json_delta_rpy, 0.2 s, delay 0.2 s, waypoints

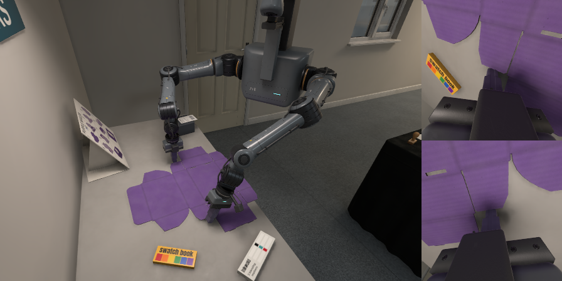R 491 -312 14, 0 -1 -100, 85 -52 0, 0. L 710 48 18, 38 -22 -90, -76 47 -44, 0. Base. Camera 1201 343 760, -72 -43 -55, -53 85 2

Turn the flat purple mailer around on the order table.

{"right": {"position": {"x": -8.1, "y": -11.2, "z": 27.0}, "rotation": {"roll": 0.5, "pitch": -0.2, "yaw": -0.1}}, "left": {"position": {"x": 6.4, "y": 8.1, "z": 25.4}, "rotation": {"roll": -0.6, "pitch": 0.1, "yaw": -0.5}, "grip": 0.01}, "base": {"forward": -0.1, "left": -0.1, "turn_left": 0.0}}
